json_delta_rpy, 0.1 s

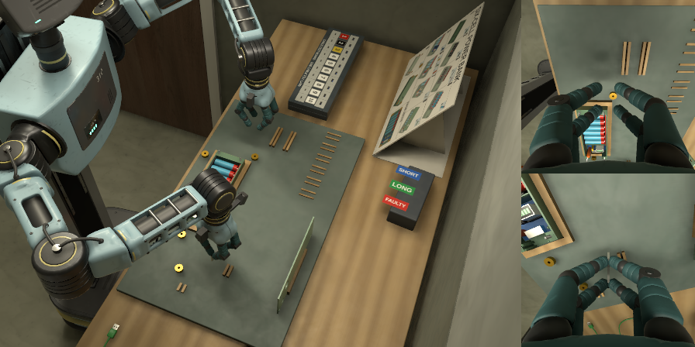R 467 -200 85, -1 -2 -100, 89 -45 0, 0, tips 19 -6 131, 19 8 131, -19 7 130, -19 -7 130. L 460 171 120, 0 0 -100, 99 -15 0, 15, tips 19 16 131, 19 -16 131, -19 -16 131, -19 16 131. Base. Camera 716 -782 1199, -15 58 -80, 97 25 0

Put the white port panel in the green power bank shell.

{"right": {"position": {"x": -13.6, "y": 10.2, "z": -0.1}, "rotation": {"roll": -0.9, "pitch": 0.7, "yaw": -10.8}}}
